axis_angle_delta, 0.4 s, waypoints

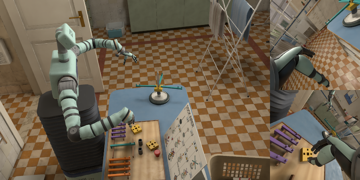R 402 -402 103, 3 0 -100, 39 92 1, 20, tips 13 23 104, 20 55 105, 5 56 105. L 506 245 148, 0 0 -100, -100 0 0, 81, tips 13 10 103, 18 -89 104, 3 -90 105. Base. Camera 336 -1548 1256, 8 79 -61, 98 -18 -10

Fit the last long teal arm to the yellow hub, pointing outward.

right position: 0.0 -0.5 -0.2; rotation: 0.91 -0.41 0.03 0.5; gripper: 1.9; thumb: 0.0 0.0 0.0; index: 0.0 0.0 0.0; middle: 0.0 0.0 0.0
left position: -0.1 -0.6 0.2; rotation: 0.99 -0.08 -0.07 0.4
base: 1.5 -4.6 -8.7
